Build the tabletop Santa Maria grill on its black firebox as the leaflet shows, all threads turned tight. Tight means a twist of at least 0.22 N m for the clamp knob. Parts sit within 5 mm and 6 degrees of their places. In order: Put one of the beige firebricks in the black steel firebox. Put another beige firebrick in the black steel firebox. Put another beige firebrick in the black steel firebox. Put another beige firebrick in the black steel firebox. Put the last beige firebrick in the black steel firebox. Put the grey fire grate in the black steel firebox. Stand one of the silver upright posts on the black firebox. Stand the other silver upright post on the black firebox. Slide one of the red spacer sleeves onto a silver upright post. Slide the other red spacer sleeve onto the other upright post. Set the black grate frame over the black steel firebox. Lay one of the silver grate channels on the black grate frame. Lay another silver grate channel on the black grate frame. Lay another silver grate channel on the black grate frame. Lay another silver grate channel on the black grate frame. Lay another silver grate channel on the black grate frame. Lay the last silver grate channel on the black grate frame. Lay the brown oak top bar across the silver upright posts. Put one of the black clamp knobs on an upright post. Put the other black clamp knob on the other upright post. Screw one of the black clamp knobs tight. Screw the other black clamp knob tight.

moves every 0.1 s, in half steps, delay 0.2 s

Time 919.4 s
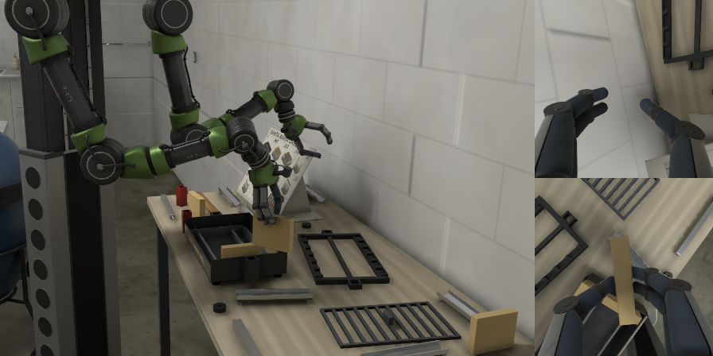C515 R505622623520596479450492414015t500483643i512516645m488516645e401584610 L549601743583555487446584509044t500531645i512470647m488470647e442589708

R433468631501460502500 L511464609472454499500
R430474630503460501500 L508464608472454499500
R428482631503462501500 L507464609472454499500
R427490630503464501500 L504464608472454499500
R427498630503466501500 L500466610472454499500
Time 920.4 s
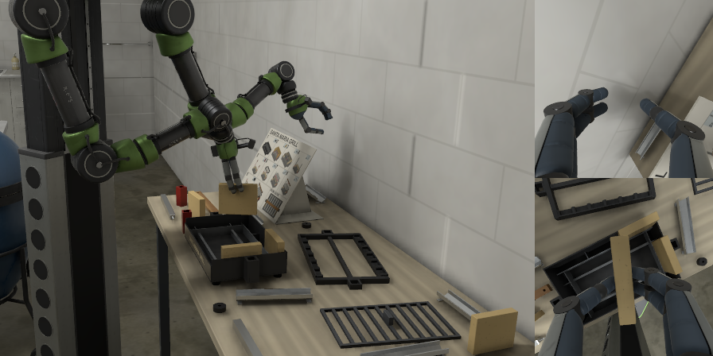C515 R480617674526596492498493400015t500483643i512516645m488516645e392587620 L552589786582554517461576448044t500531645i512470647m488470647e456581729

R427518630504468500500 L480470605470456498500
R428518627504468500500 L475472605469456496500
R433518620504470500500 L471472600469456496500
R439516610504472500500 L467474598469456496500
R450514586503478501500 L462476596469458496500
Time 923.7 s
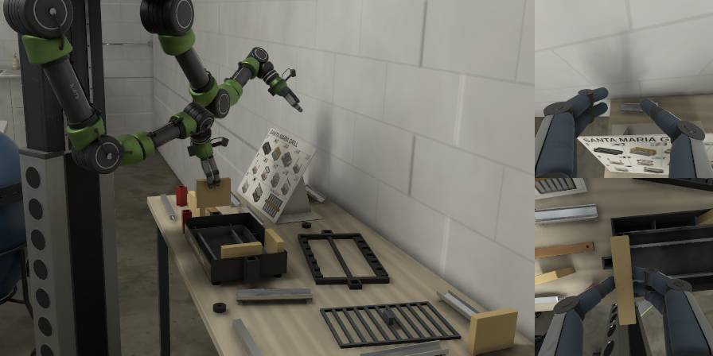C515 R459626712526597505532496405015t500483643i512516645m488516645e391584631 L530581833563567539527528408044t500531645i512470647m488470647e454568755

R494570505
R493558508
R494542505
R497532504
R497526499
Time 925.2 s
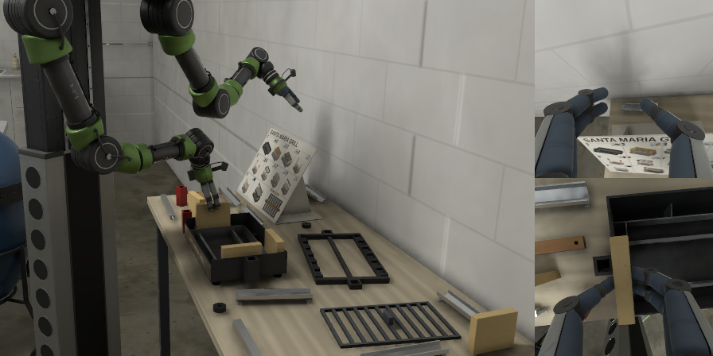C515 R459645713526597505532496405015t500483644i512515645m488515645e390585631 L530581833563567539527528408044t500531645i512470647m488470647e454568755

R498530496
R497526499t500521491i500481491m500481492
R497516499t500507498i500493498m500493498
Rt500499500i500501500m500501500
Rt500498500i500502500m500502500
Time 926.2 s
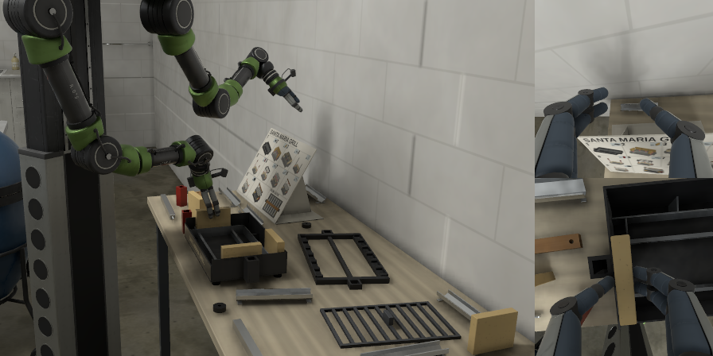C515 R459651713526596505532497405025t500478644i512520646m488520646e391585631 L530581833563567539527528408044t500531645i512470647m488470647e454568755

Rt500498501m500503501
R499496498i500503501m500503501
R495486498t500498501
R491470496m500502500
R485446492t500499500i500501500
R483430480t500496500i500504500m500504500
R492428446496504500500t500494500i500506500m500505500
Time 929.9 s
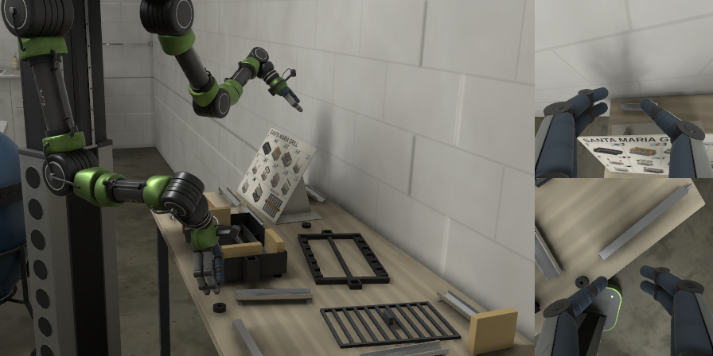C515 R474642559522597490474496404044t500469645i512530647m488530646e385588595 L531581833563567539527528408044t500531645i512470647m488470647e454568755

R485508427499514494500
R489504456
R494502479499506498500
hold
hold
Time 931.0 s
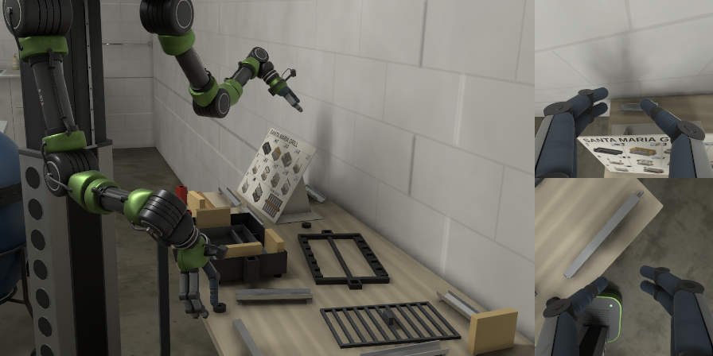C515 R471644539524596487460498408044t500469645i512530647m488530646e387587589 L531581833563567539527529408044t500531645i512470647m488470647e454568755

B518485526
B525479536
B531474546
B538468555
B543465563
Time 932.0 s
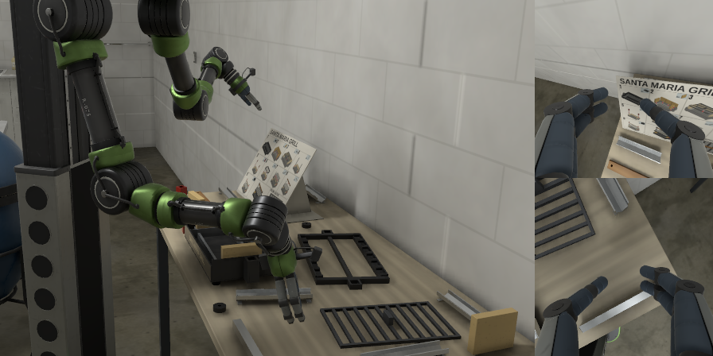C515 R523644537527596496492498400044t500469645i512530647m488530646e424587560 L485581835547567557555528421044t500531645i512470647m488470647e440568738

B558455582
B556456581
B554458578
B550460573
B546463566
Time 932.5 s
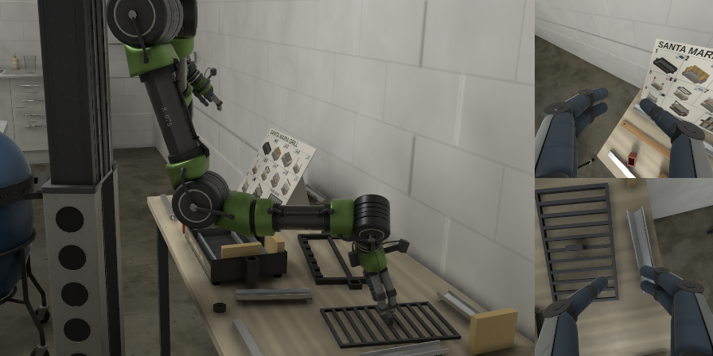C515 R570645550527596504521498402044t500469645i512530647m488530646e468587543 L447580823528567568575529441044t500531645i512470647m488470647e431568718

B540467559
B535472551
B528477542
B521482532
B513488521
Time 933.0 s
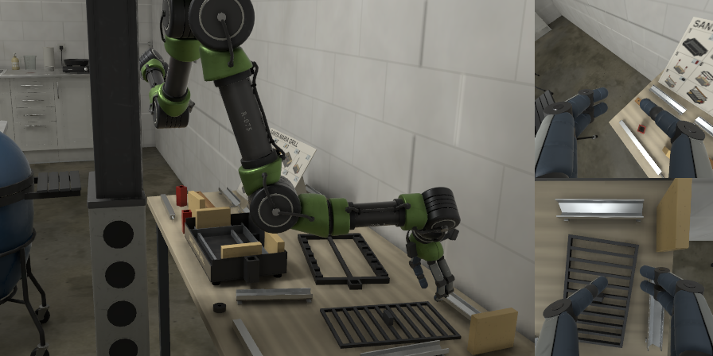C515 R600645568526596510542498409044t500469645i512530647m488530646e504587539 L421580808513567573586529459044t500531645i512470647m488470647e428568701

B506494510
hold
hold
hold
hold
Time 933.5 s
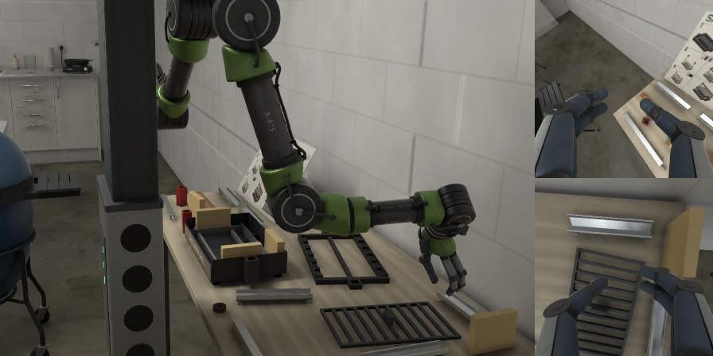C515 R606645573525596511547498412044t500469645i512530647m488530646e515587540 L415581804509567573589528463044t500531645i512470647m488470647e427568696

hold
hold
hold
hold
hold
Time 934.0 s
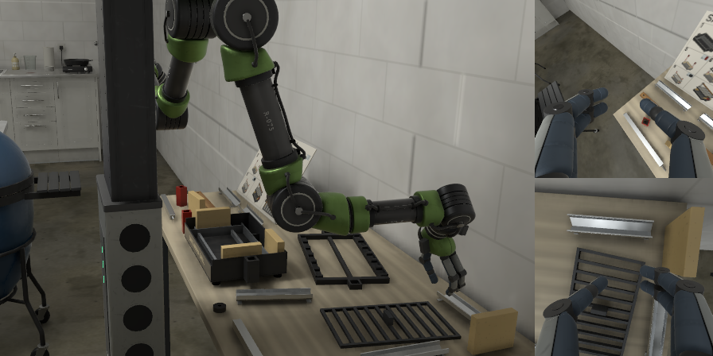C515 R607645574525596511547498412044t500469645i512530647m488530646e515587540 L415581804509567573588529463044t500531645i512470647m488470647e428568696

R503490492501506502500
R512484480501514502500
R532474457502522504500
R549472434502526504500
R568480418502524504500
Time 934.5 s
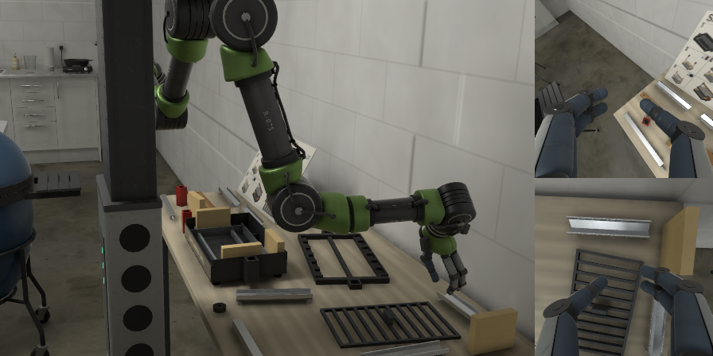C515 R607643572525596510543498410044t500469645i512530647m488530646e515587539 L415581804509567573589528463044t500531645i512470647m488470647e428568696

R578494411502518504500
R578510415501508502500
R574518426500500500500
R560520442
R544516459499496498500
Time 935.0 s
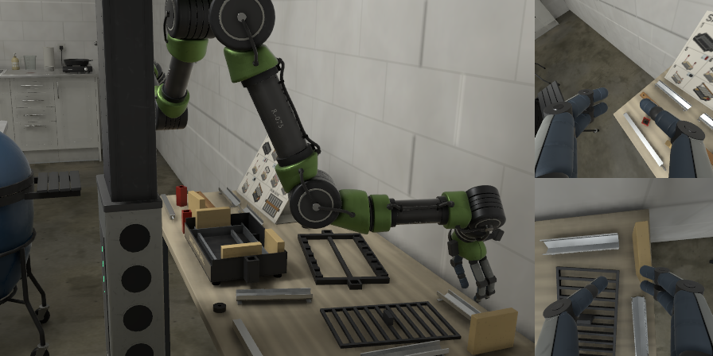C515 R620642558524597509532501405044t500469645i512530647m488530646e525583536 L415581804509567573588528463044t500531645i512470647m488470647e428568696

R524510476
hold
R504502494
R500500496
hold
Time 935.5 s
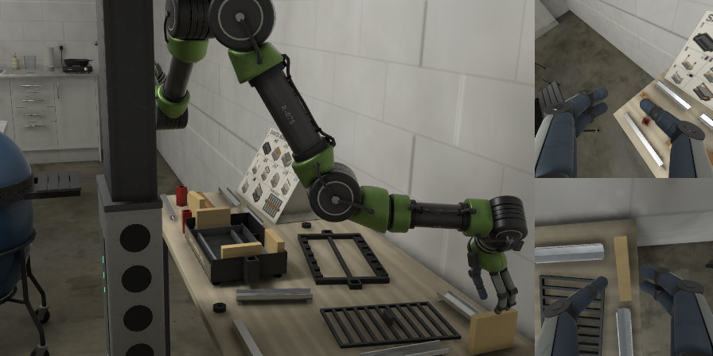C515 R628644552524597509534500406044t500469645i512530647m488530646e534579534 L415581804509567573588528463044t500531645i512470647m488470647e428568696

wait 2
R502514499
R504528503t500504500i500496500m500496500
R509544504500498500500t500508498i500494499m500494499
R511550503t500503500i500497500m500497500
R510546502t500504499i500496499m500497499
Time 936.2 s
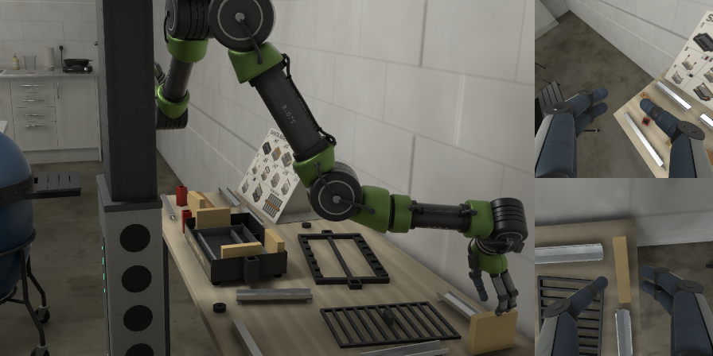C515 R628646552524597509534500406043t500470645i512529647m488529646e535578534 L415581804509567573588529463044t500531645i512470647m488470647e428568696

R507538501t500515495i500488497m500488497
R504524500t500504500i500497500m500497500
Rt500512497i500490498m500490498
Rt500491503i500505502m500505502 L498498496
Rt500493503i500503502m500503502
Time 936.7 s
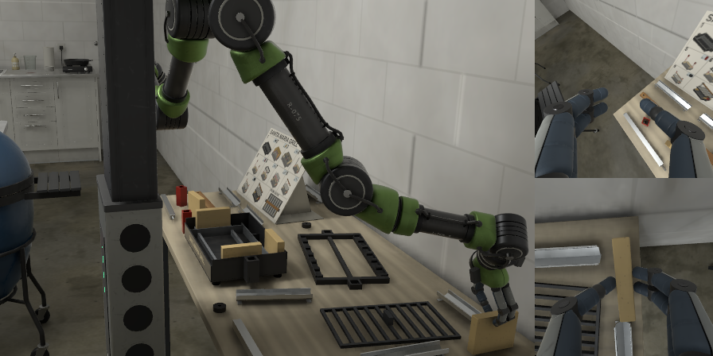C515 R630654553524597509535500406020t500482643i512520645m488520645e540575534 L415581804509567573588529463044t500531645i512470647m488470647e428568696

Rt500508498i500493499m500494499
Rt500525489i500481493m500481493
Rt500534481i500473488m500474488
Rt500528484m500477490
Ri500475489m500476490
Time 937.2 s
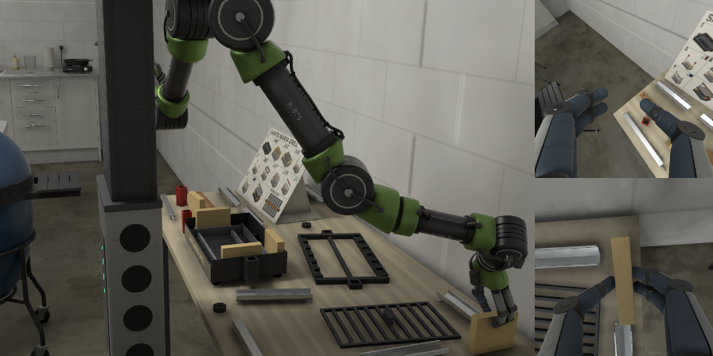C515 R630655553524597509535500406017t500483643i512517646m488517645e540575534 L415581804509567573588529463044t500531645i512470647m488470647e428568696

hold
hold
R499482498m500476489 L498498496496494497500
R497466499 L502500495491488496500
R490440507500494500500 L506510490483480493500
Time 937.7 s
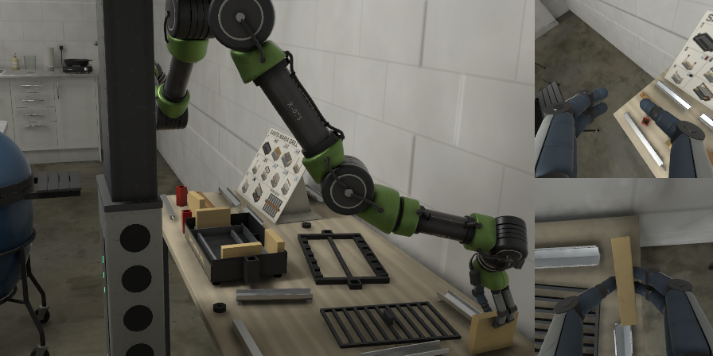C515 R630655553524597509535500406015t500485642i512517646m488517645e540575534 L415581804509567573589528463044t500531645i512470647m488470647e428568696

R475420522497488499500 L510522484477472490500
R450416548496480500500 L514538475471468488500
R427424571494474501500 L520554465470464486500
R409440590494470501500 L526568455469464487500
R400452599494468501500 L533580447469462487500
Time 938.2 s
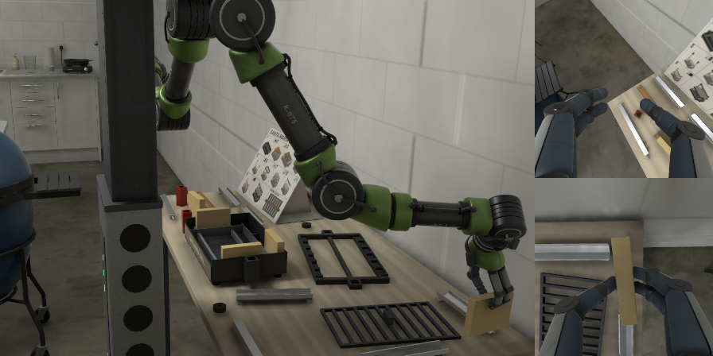C515 R626644557524597509541498409015t500485642i512517646m488517645e535578535 L417585802502576565595519474044t500531645i512470647m488470647e429569696

R396460600494466501500 L540588441469462487500
R395466601494466501500 L545592434469462487500
R392468600496466500500 L548596432469462487500
R389470600497468499500 L549600430469462487500
R388472598497468499500 L550602427469464487500
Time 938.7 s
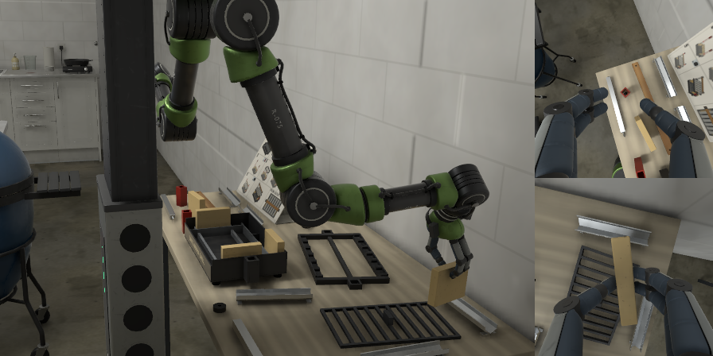C515 R608635576522597509559494420015t500485642i512517646m488517645e522584541 L424601791495588547600507496044t500531645i512470647m488470647e435575689

R388472598497468499500t500527486i500474488m500475489 L551604424469464487500
R387472596497468499500 L549604421469464487500
R387470594500470500500 L549604421469462487500
R384472593500470500500 L544604424469462487500
R384470593500472500500 L537602432469464489500
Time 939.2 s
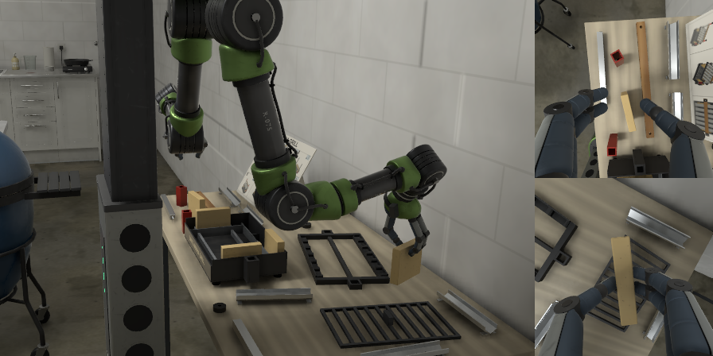C515 R586630595521597511575492434015t500485643i512517646m488517645e510588544 L434621777494596526598501519044t500531645i512470647m488470647e442582679

R384472593500472500500 L527592448471466488500
R384472593500472500500 L517580462474468489500
R385474595503472501500 L509562478478474491500
R385476595503472501500 L504544487484482495500
R387476596503470501500 L502524495
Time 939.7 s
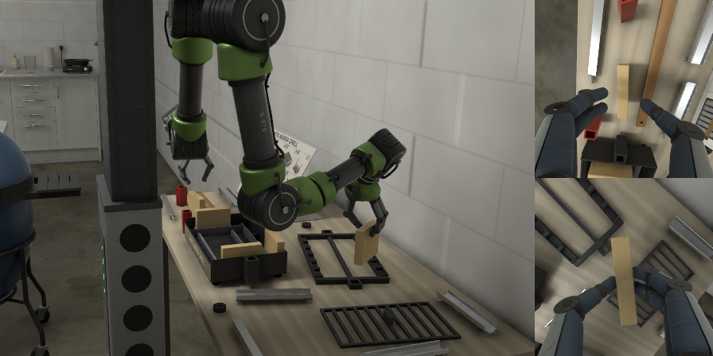C515 R565626614519597514586491449015t500485643i512517646m488517645e502589546 L440640766498600506591499542044t500531645i512470647m488470647e445585672

R387478596503470501500
R391478599503470501500 L498502496499498498500
R392480600503468501500
R393484602503466501500
R393486607504466503500
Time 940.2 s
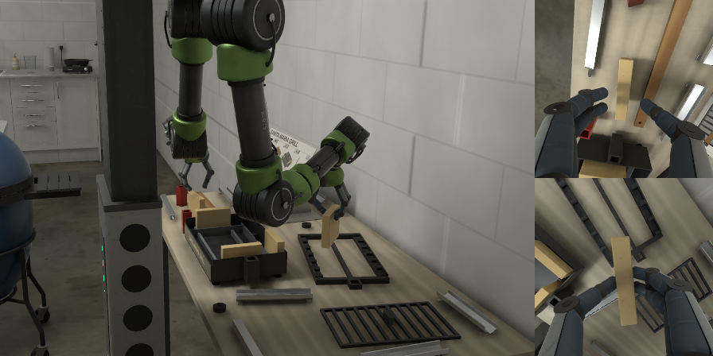C515 R543622633516597518594491467015t500485643i512517646m488517645e500589550 L441644765500600500588500547044t500531645i512470647m488470647e445584673

R396488608504464503500 L499498498
R397488609504462503500
R398492608504460503500t500526487m500475488
R399494610504458503500
R402498611504456503500
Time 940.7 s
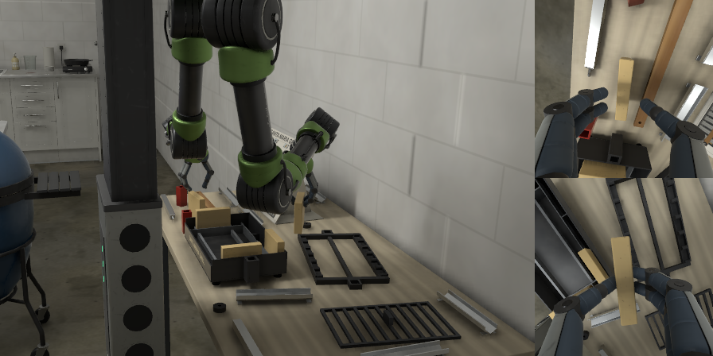C515 R523620654510597522599492489015t500485643i512517646m488517645e501586561 L440644765500600500588500547044t500531645i512470647m488470647e445584673

R404502610503456505500
R411512602503456505500
R424518588503458505500
R444522562504466503500
R466522538503476501500
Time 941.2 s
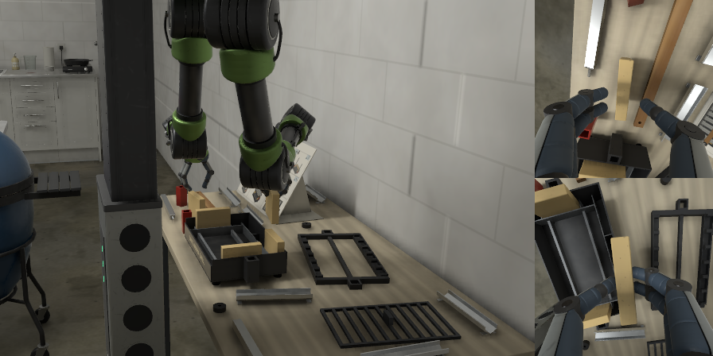C515 R505622676501597525598495518015t500484643i512517646m488517645e500579580 L440644765500600500588500547044t500531645i512470647m488470647e445584673

R483516515503486501500
hold
hold
hold
hold
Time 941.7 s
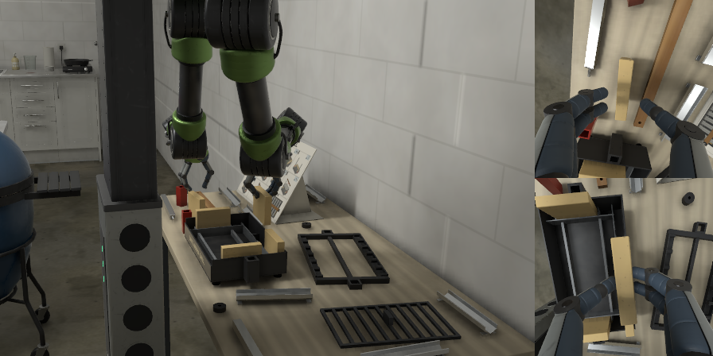C515 R499626683496596526595495531015t500484643i512517646m488517645e500574588 L440644765500600500588500547044t500531645i512470647m488470647e445584673

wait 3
R495504498499500498500
R493516499
R491542500
R496564500
R502574499
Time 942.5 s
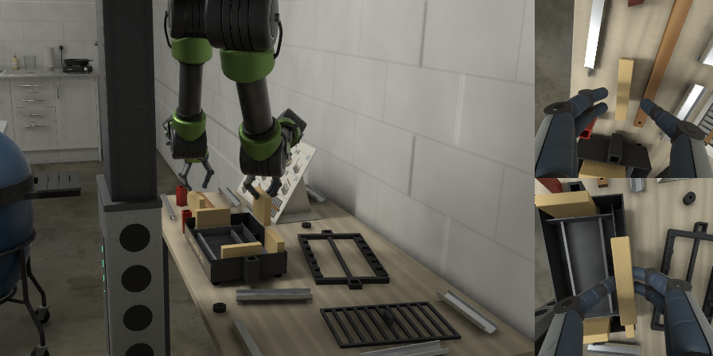C515 R499627683496597526595495531015t500484643i512517646m488517645e500573589 L440644765500600500588500547044t500531645i512470647m488470647e445584673

R509570500
R509556500
R506544499
R501532497
R498524496
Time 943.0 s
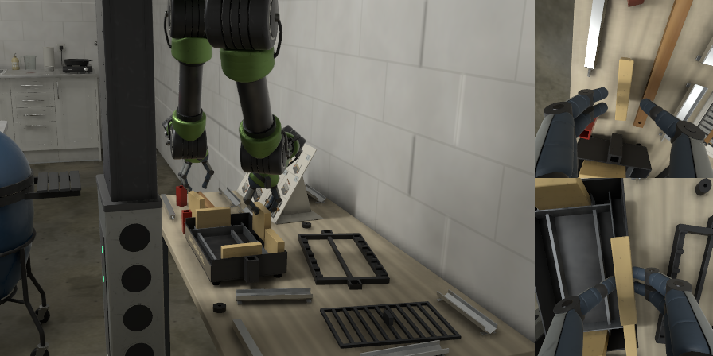C515 R499640683497597525595495531015t500484643i512517646m488517645e500572590 L440644765500600500588500547044t500531645i512470647m488470647e445584673

R498514496
R498506496
hold
hold
hold
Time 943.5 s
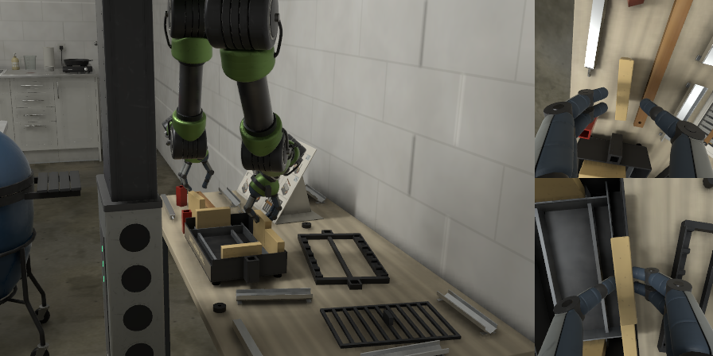C515 R500645683497597525595495531015t500484643i512517646m488517645e500571592 L440644765500600500588500547044t500531645i512470647m488470647e445584673

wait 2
L498512496
R498498496 L498528496t500496500i500504500m500504500
R498510496 L498542496t500492499i500506499m500506499
R498524496 L498550496t500498500i500503500m500503500
R498528496 L498544496t500496499i500504499m500504499
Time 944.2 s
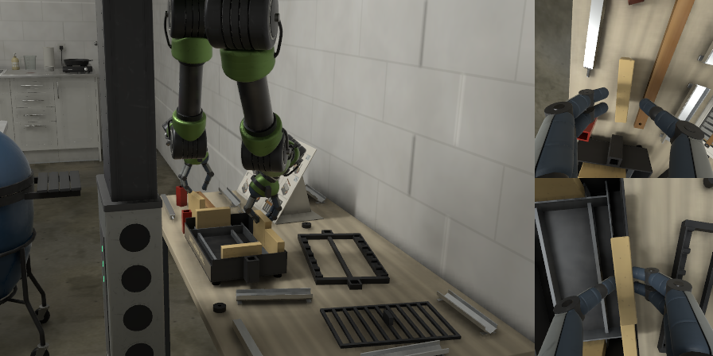C515 R500645683497597525595495531015t500484643i512517646m488517645e500571592 L440647765500600500588500547040t500529645i512472647m488472647e445584673

R498524496 L498536496t500485495i500512497m500512497
Rt500526488i500474487m500474487 L499522498t500495499i500503499m500503499
Lt500488497i500510498m500510498
Lt500508503i500495502m500495502
R498500496t500520491i500480491m500481491 L498500496t500507503i500496502m500496502
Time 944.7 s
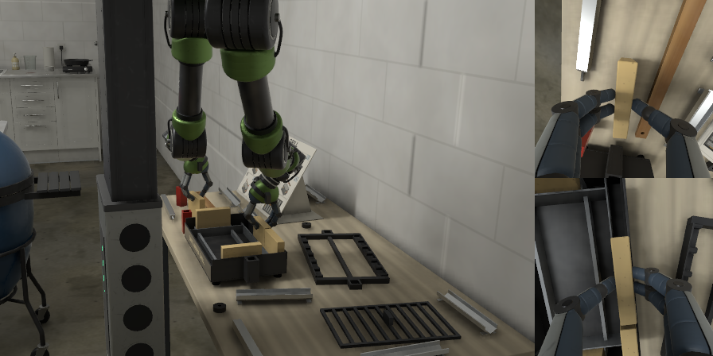C515 R499650683497597525595495531015t500484643i512517645m488516645e501570593 L440654765500600500588500547021t500518643i512481645m488481645e445584674

R498500496499502498500t500507498i500493498m500493498 Lt500493498i500505499m500505499
Rt500499500i500501500m500501500 Lt500475489i500519493m500519493
Rt500498500i500502500m500502500 Lt500467482i500526489m500526489
R498502496500500500500t500497500i500503500m500503500 Lt500473485
Rt500496500i500503500m500503500 Lt500473486i500524490m500524490
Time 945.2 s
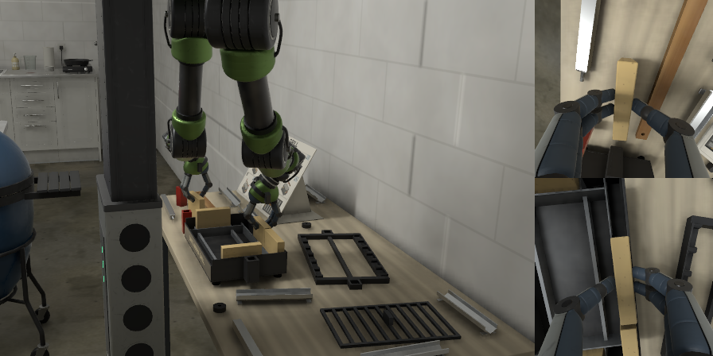C515 R499650683497597525595495530019t500482644i512518646m488518646e501570593 L440655765500600500588500547016t500516643i512482645m488482645e445584674

Rt500497500
Ri500502500m500502500
Rt500497501i500503500m500502500
Rt500497501m500503500
Rt500497501
Rt500498501m500502501
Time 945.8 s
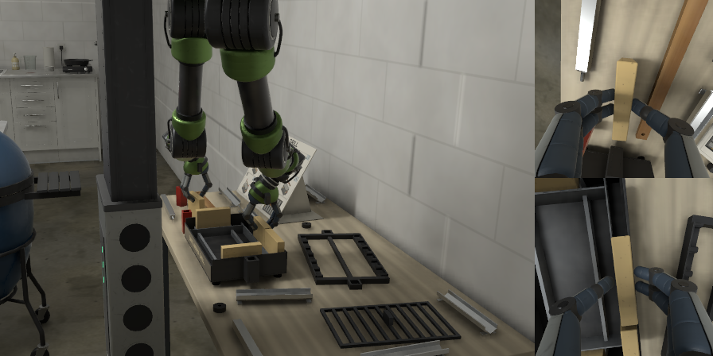C515 R499651683497597525595495531029t500477644i512523646m488523646e501570593 L440655765500600500588500547016t500515643i512483645m488483645e445584674

Ri500501501
Rt500499500
Rt500499500i500501500
hold
hold
hold
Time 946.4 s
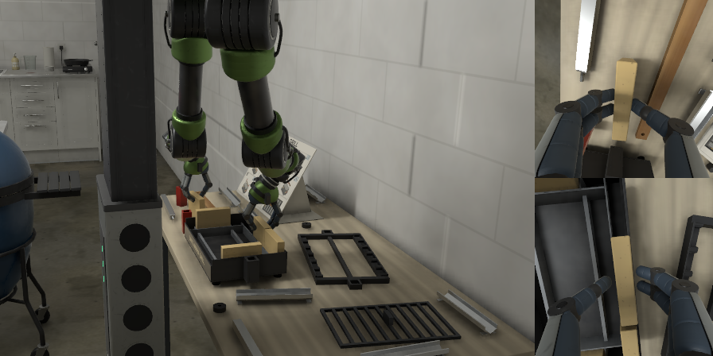C515 R499651683497597525595495530034t500474645i512525646m488525647e501570593 L440655765500600500588500547016t500515643i512483645m488483645e445584674

R498484492 L498482496
R498470487 L501466497501502502500
R499446480502500499500 L504434500500504504500
R501430475503496496500 L514410497499506507500
R508430471509488491500 L538396483500510513500
R515442472515476481500 L564398463500514518500
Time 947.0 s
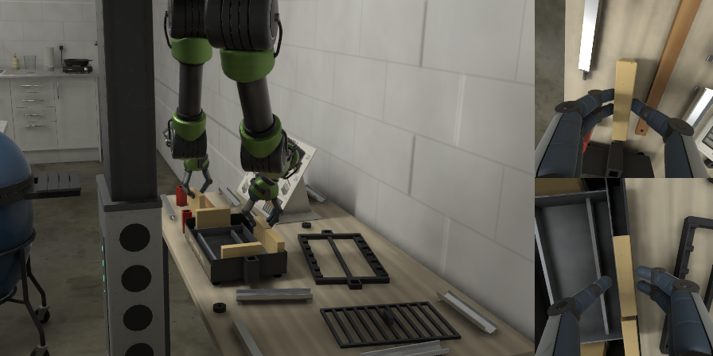C515 R499646682497597526595495531034t500474645i512525646m488525647e500572591 L441650765499600500589501546016t500515643i512483645m488483645e445584673

R523462470519468475500 L587412442498516519500
R528474472519462472500 L601428426499514516500
R532482470518460473500 L607444416499512512500
R535486471516458474500 L609454410501508506500
R537490467513458473500 L606460405502506504500t500474486i500525488m500525488
